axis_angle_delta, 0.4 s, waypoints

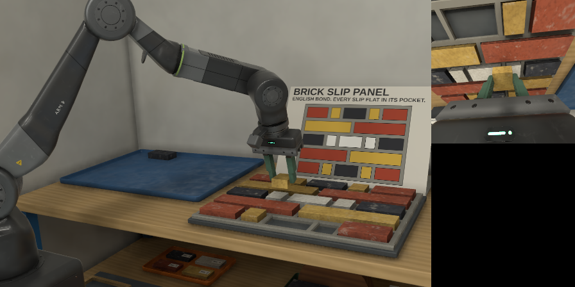R 515 -460 97, 29 0 -96, 1 100 0, 41. Base. Camera -540 -918 440, 83 51 -22, 51 -86 -6

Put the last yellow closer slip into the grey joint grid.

position: -8.6 -11.4 -1.1; rotation: -0.85 0.45 -0.27 0.2; gripper: 3.1
base: 0.0 0.0 0.0
